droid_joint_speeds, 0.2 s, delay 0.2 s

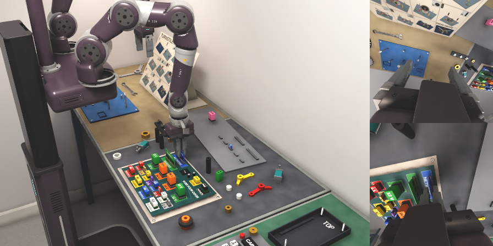R joints 30 47 37 107 -1 -10 -115, 289 -322 49, 0 0 -100, 100 -7 0, 11. L joints -7 16 16 117 0 32 7, 388 147 289, 0 0 -100, 0 -100 0, 94. Torso joints 914. Base. Camera -301 -1407 846, 43 76 -48, 86 -51 -3

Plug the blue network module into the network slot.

[0.04, -0.21, -0.03, 0.16, 0.00, 0.07, -0.03, 0.88, 0.00, 0.00, 0.00, 0.01, 0.00, 0.00, 0.00, 0.00, 0.000, 0.000, 0.000, 0.00]
